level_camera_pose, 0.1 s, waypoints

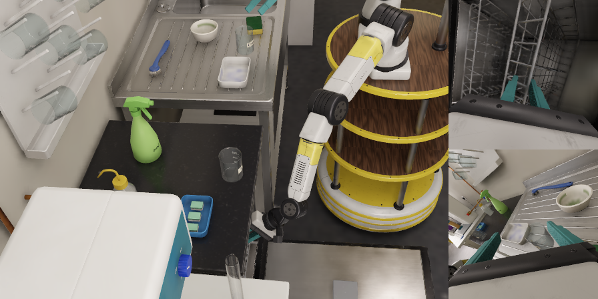R 23 1028 1739, -72 43 -54, -40 38 83, 110. L -94 1517 1015, -77 64 -1, -64 -77 10, 27. Camera 2091, -7 72 69, 100 9 0
R506757685428543446460538583110 L476879504423564499436423510027

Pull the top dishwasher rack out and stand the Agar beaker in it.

L478880504423564499436424511024
